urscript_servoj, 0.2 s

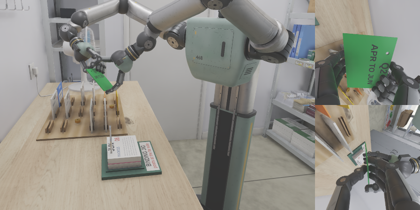R joints -34 122 19 94 -28 72 17, 500 -305 254, -13 79 -60, -60 42 68, 0, tips 0 -8 145, 23 8 147, 0 8 146, -23 7 147. L joints 120 -6 -106 103 -49 -23 -31, 524 -241 235, 60 -48 -64, 35 -57 75, 102, tips 0 62 145, 23 -57 147, 0 -58 147, -23 -58 147. Torso joints 774. Base. Camera 1026 614 485, -65 -68 -34, -73 68 3
servoj([-0.5970, 2.1226, 0.3359, 1.6486, -0.4820, 1.2603, 0.2930]) # right
rq_move(255) # right
set_thumb([0.000, -0.008, 0.145]) # right
set_index([0.023, 0.008, 0.147]) # right
set_middle([0.000, 0.008, 0.146]) # right
set_ring([-0.023, 0.007, 0.147]) # right
servoj([2.0932, -0.1059, -1.8509, 1.7944, -0.8550, -0.4034, -0.5471]) # left
rq_move(49) # left
set_thumb([0.000, 0.062, 0.145]) # left
set_index([0.023, -0.057, 0.147]) # left
set_middle([0.000, -0.058, 0.147]) # left
set_ring([-0.023, -0.058, 0.147]) # left
set_torso([0.774])
set_base([0.000, 0.000, 0.0000])

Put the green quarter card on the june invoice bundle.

set_thumb([0.000, -0.009, 0.145]) # right
set_index([0.023, 0.009, 0.147]) # right
set_middle([0.000, 0.009, 0.146]) # right
set_ring([-0.023, 0.008, 0.147]) # right
rq_move(83) # left
set_thumb([0.000, 0.052, 0.146]) # left
set_index([0.023, -0.052, 0.147]) # left
set_middle([0.000, -0.055, 0.147]) # left
set_ring([-0.023, -0.054, 0.147]) # left
set_base([0.000, 0.000, 0.0002])
